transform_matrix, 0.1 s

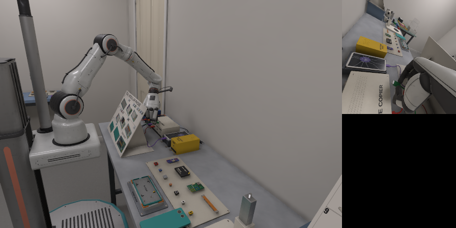R 546 93 93, 1 -3 -100, -51 -86 2, 1, tips 24 51 154, 26 83 156, 9 64 89, -14 61 79, -31 60 72. Base. Camera 96 -1029 590, 42 84 -33, 90 -44 4
matrix: 0.859 -0.513 0.009 0.546 -0.512 -0.858 -0.033 0.093 0.025 0.023 -0.999 0.093; gripper: 0.001; thumb: 0.024 0.051 0.154; index: 0.026 0.083 0.156; middle: 0.009 0.064 0.089; ring: -0.014 0.061 0.079; little: -0.031 0.060 0.072
base: 0.000 0.000 0.000

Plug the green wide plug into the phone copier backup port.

matrix: 0.929 -0.371 0.010 0.535 -0.371 -0.928 -0.024 0.101 0.019 0.019 -1.000 0.083; gripper: 0.000; thumb: 0.026 0.062 0.150; index: 0.028 0.072 0.151; ring: -0.014 0.060 0.079; little: -0.030 0.059 0.072
